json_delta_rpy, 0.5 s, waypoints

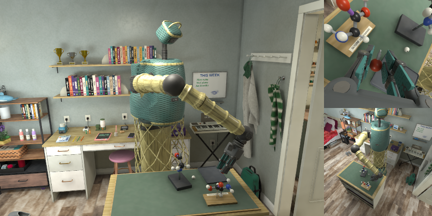R 722 4 130, -12 -53 -84, -99 1 14, 28. Camera 1572 -811 769, -86 44 -25, 46 89 -1

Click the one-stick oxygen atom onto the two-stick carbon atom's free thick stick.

{"arm": {"position": {"x": -40.3, "y": -76.4, "z": 60.1}, "rotation": {"roll": -7.7, "pitch": 1.5, "yaw": -32.6}, "grip": 0.00}}
